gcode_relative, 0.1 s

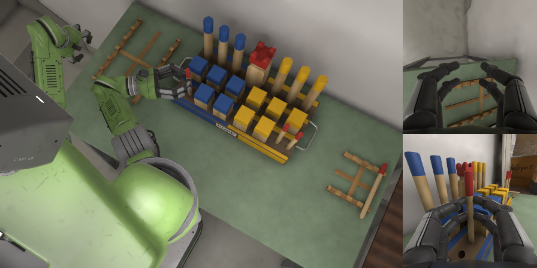R 469 2 151, 59 -81 1, -81 -59 -1, 7, tips 18 -12 146, 18 12 146, -18 12 145, -18 -11 146. L 422 397 102, 37 17 -91, 93 -5 37, 38, tips 18 27 147, 18 -27 147, -18 -27 147, -18 27 146. Base. Camera 52 -308 1199, 26 17 -95, 50 -87 -2

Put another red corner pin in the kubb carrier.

T1 G91 G1 X0.2 Y0.4 Z-2.1 A0.0 B0.0 C0.0 S0.0
T2 G91 G1 X0.0 Y0.0 Z0.0 A0.0 B0.0 C0.0 S37.7
